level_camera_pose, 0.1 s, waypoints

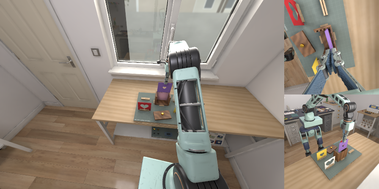R 202 499 639, 1 100 0, 10 0 99, 1. Base. Camera 767, 0 71 70, 100 0 0
R550625410501600500510500599001 B500500500

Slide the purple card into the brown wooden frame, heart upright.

R550627410500600500510499600000
